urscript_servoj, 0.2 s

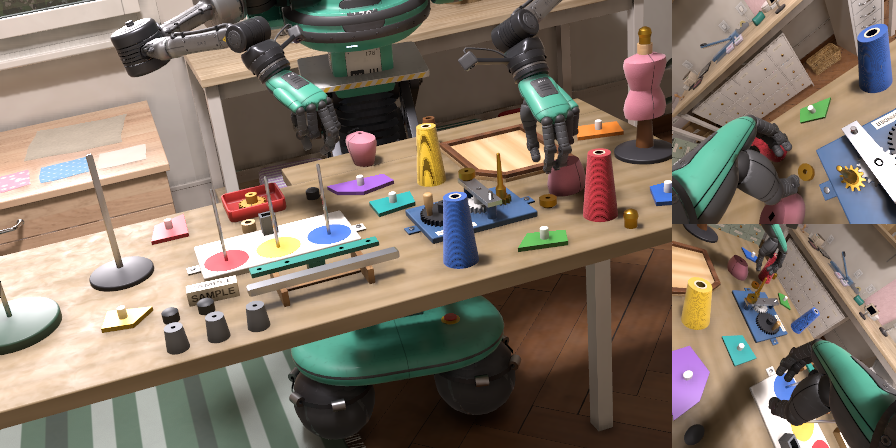R joints 75 58 -64 108 80 -62 2, 517 -135 140, 0 0 -100, 71 71 0, 30, tips 15 24 125, 24 69 125, 6 69 126, -10 40 66, -22 39 60. L joints 97 44 -98 86 56 -63 67, 638 231 88, 0 -2 -100, -97 -24 1, 34, tips 15 -22 124, 24 -71 126, 6 -71 125, -10 -40 66, -22 -39 60. Torso joints 224. Camera 2001 -187 671, -91 4 -42, 11 98 -14
servoj([1.3074, 1.0085, -1.1254, 1.8862, 1.3883, -1.0761, 0.0377]) # right
rq_move(176) # right
set_thumb([0.015, 0.024, 0.125]) # right
set_index([0.024, 0.069, 0.125]) # right
set_middle([0.006, 0.069, 0.126]) # right
set_ring([-0.010, 0.040, 0.066]) # right
set_little([-0.022, 0.039, 0.060]) # right
servoj([1.6893, 0.7631, -1.7027, 1.4961, 0.9784, -1.1063, 1.1610]) # left
rq_move(165) # left
set_thumb([0.015, -0.022, 0.124]) # left
set_index([0.024, -0.071, 0.126]) # left
set_middle([0.006, -0.071, 0.125]) # left
set_ring([-0.010, -0.040, 0.066]) # left
set_little([-0.022, -0.039, 0.060]) # left
set_torso([0.224])

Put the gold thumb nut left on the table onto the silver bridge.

servoj([1.3073, 1.0093, -1.1249, 1.8875, 1.3889, -1.0759, 0.0381]) # right
rq_move(175) # right
set_thumb([0.015, 0.024, 0.124]) # right
set_little([-0.021, 0.039, 0.060]) # right
servoj([1.6348, 0.7524, -1.7128, 1.4759, 0.9272, -1.0654, 1.1959]) # left
set_little([-0.021, -0.039, 0.060]) # left
